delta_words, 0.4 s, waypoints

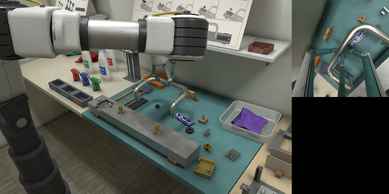R 72 513 951, 25 93 27, -64 37 -67, 14, tips 0 -16 196, 3 11 196, -4 11 196. Base. Camera 672, -4 52 85, 100 8 0

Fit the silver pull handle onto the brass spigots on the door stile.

R left 63 up 17 near 65 tipnear 3 tipleft 3 open 27t500533486i469473479m531473479 B500500500
